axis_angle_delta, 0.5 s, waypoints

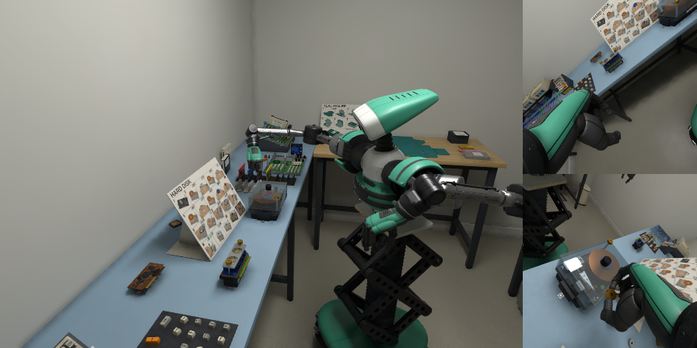R 453 -418 150, -1 0 -100, 11 99 0, 8, tips 17 31 106, 18 62 108, 6 45 63, -10 42 56, -22 42 51. L 331 403 223, -1 0 -100, -87 50 1, 21, tips 15 -22 125, 15 -72 126, 7 -43 74, -10 -40 66, -21 -39 60. Base. Camera 834 1078 762, -24 -90 -37, -96 26 -2

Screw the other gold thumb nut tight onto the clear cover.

right position: 0.6 0.5 -2.1; rotation: 0.00 -0.07 1.00 6.5; gripper: 0.0; thumb: 0.0 0.3 -0.2; index: 0.1 -0.5 -0.3; middle: 0.0 0.0 0.0; ring: -0.1 0.1 0.0; little: 0.0 0.0 0.0
left position: -0.1 0.0 0.0; gripper: 2.1; thumb: 0.0 0.0 0.0; index: 0.0 0.0 0.0; middle: 0.0 0.0 0.0; ring: 0.0 0.0 0.0; little: 0.0 0.0 0.0
base: 0.0 0.0 0.0
